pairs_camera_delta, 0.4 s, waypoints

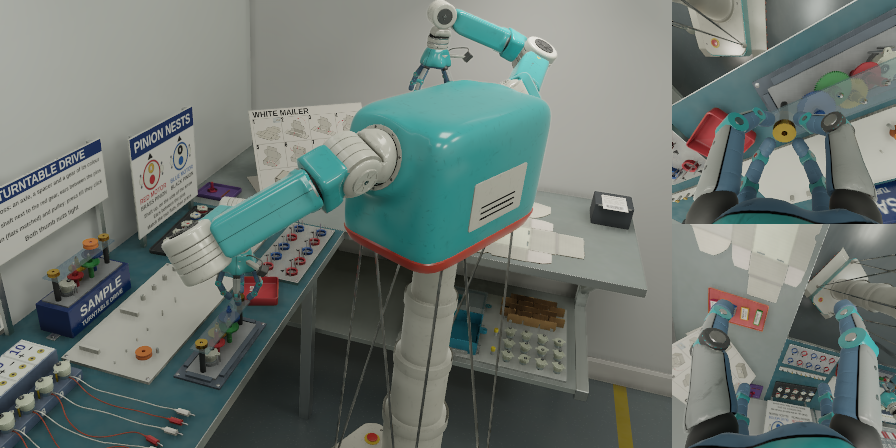R 270 -371 1787, -6 89 46, -71 28 -64, 126, tips 0 -73 123, 72 0 123, 0 72 123, -72 0 123. L -225 166 1474, -4 89 46, 2 46 -89, 32, tips 0 23 123, 22 0 123, 0 -23 123, -23 0 123. Base. Camera 925, 5 -89 -46

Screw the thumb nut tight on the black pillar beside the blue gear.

R: position x=+0 y=+0 z=+0 | L: position x=+0 y=+0 z=+0 rotation rx=+2.2 ry=-45.3 rz=-23.7 grip=+1 thumb thumb_x=+0 thumb_y=-1 thumb_z=+0 index index_x=+0 index_y=+0 index_z=+0 middle middle_x=+0 middle_y=+0 middle_z=+0 ring ring_x=+0 ring_y=+0 ring_z=+0 | base forward=+0 left=+0 turn_left=+0.0
